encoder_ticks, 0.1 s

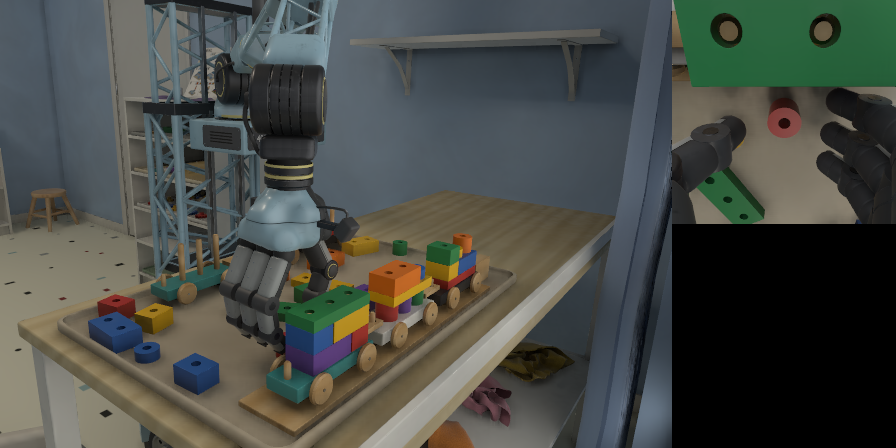R joints 28 65 -29 63 31 59 38, 699 -584 62, 0 -1 -100, -11 -99 1, 63, tips 0 -44 176, 30 42 178, 0 42 179, -30 42 178. Torso joints 485. Base. Camera 1096 -1063 357, -54 80 -26, 82 57 2
2367,2787,1715,2763,2396,2719,2480,63,0,-44,176,30,42,178,0,42,179,-30,42,178,485,0,0,2048

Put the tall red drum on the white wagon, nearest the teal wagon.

2370,2797,1719,2761,2399,2710,2479,52,0,-40,176,30,37,178,0,36,179,-30,37,178,485,0,0,2048
